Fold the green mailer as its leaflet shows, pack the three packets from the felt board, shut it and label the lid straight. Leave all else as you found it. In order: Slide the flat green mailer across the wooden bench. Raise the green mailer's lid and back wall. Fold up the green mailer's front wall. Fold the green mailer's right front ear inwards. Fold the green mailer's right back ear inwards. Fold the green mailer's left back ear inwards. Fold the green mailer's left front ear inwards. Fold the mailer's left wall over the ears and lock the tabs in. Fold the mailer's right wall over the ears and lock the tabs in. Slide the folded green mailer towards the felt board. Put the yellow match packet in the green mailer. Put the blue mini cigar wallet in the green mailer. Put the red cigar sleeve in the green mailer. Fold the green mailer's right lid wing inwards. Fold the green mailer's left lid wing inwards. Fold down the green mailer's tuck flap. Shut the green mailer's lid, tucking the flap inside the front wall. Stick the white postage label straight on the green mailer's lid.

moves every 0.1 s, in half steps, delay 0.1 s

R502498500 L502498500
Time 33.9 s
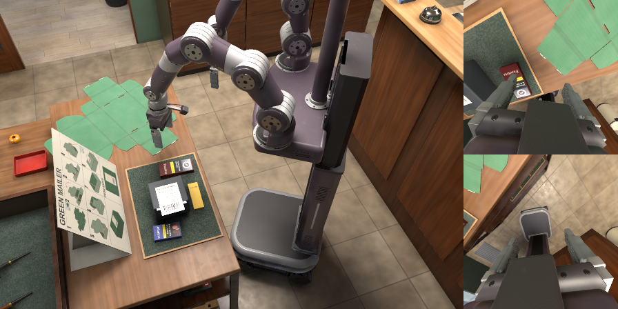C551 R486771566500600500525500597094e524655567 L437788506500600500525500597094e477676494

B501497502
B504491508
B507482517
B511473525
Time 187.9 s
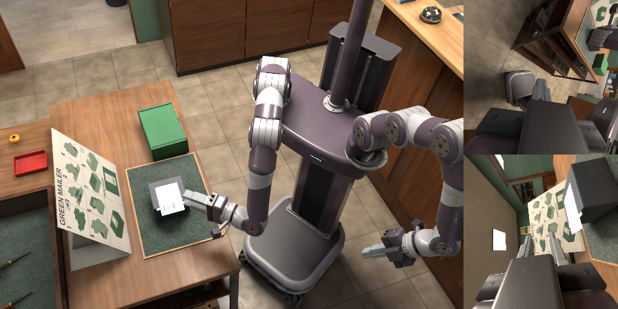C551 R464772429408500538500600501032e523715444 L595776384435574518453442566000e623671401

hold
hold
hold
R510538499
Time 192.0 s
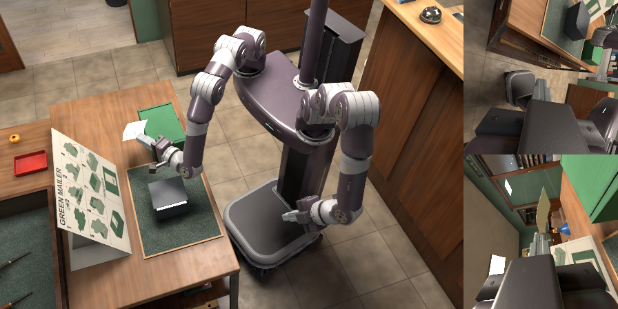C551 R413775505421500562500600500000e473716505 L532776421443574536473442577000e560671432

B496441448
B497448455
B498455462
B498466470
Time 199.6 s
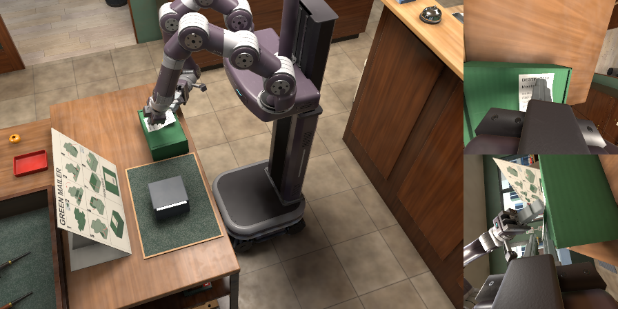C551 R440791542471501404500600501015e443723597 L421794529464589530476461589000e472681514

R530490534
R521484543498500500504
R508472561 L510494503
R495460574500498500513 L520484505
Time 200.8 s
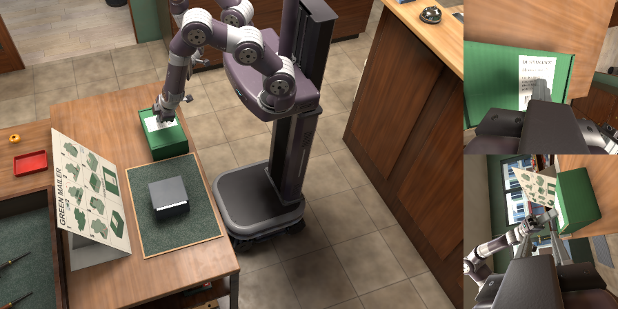C551 R442779567470501404500600501040e448712628 L429794532465589529475461589000e475678516

L537484514
L547494517
L535508510
L516516503
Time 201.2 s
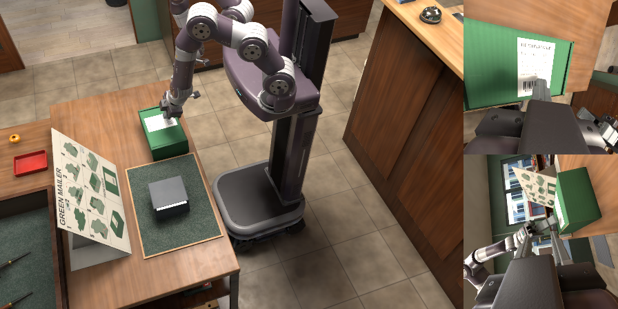C551 R442779567470500404500600500040e448712628 L437793536464589529475461589000e479676518

L504514498
L500502498
L502486498
L502476500
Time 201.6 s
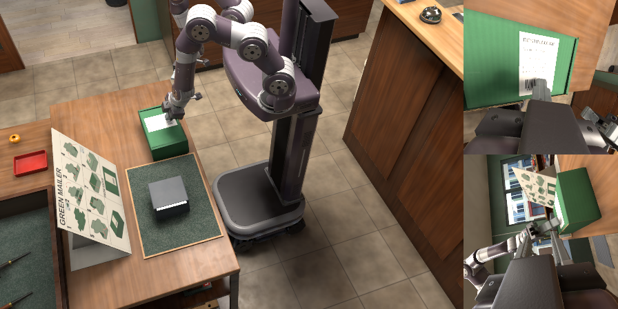C551 R442779567470501404500600501040e448712628 L437793535465589529475461589000e478676518

L502480500
hold
hold
hold
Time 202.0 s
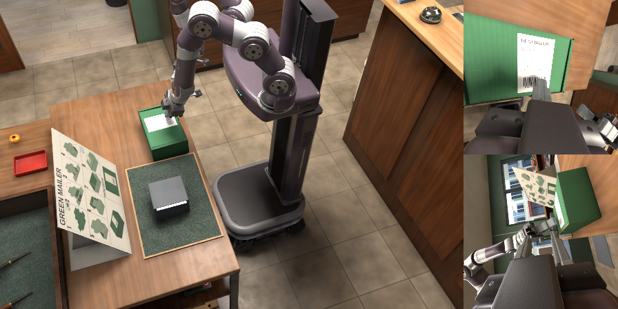C551 R442779567470501404500600501040e448712628 L437791536464589529475461589000e479674518

hold
hold
L506498496
hold
hold
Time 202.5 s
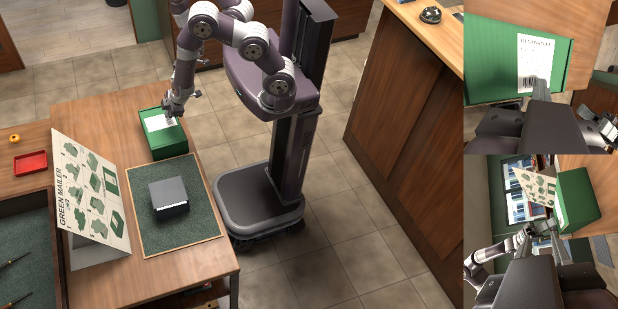C551 R442779567470501404500600501040e448712628 L437791535464589529475461589000e479674518

hold
L516474469
L532450440500500500510
L539440426
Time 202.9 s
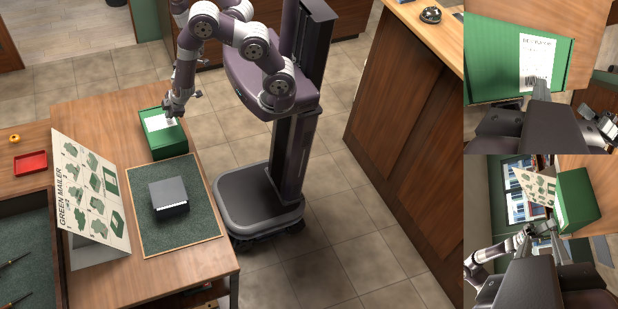C551 R442779567470501404500600500040e448712628 L439788531464589529475461589002e483669513

L539442424500500500510
L539442426
L537442428500500498520
L537442428500500498500
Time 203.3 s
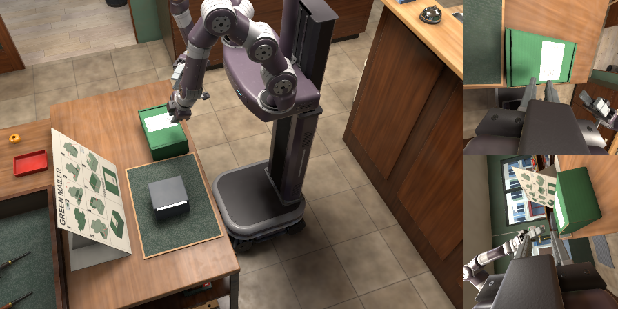C551 R442779567470501404500600501040e448712628 L447775515464589529476461589034e495659504

L536446432
L525468458
L511488483
hold
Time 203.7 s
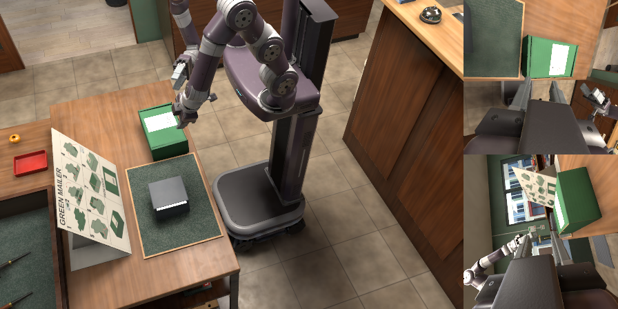C551 R442779567470501404500600501040e448712628 L453766504464589529475461589040e503654501

hold
hold
hold
hold
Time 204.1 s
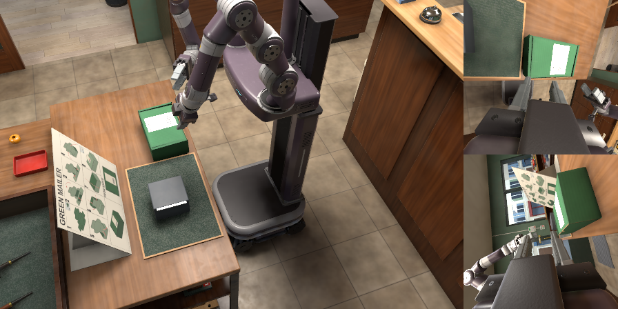C551 R442779567470501404500600501040e448712628 L453766504465589529475461589040e503654501

hold
hold
hold
hold
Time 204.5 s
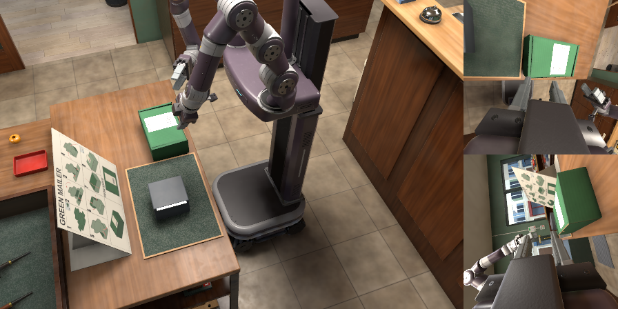C551 R442779567470501404500600501040e448712628 L453766504465589529475461589040e503654501

hold
hold
hold
hold
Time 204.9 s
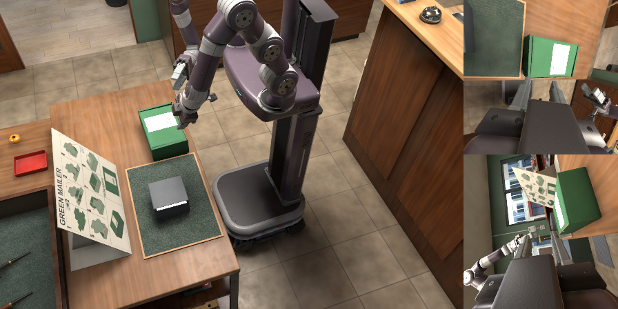C551 R442779567470501404500600501040e448712628 L453766504465589529475461589040e503654501

done
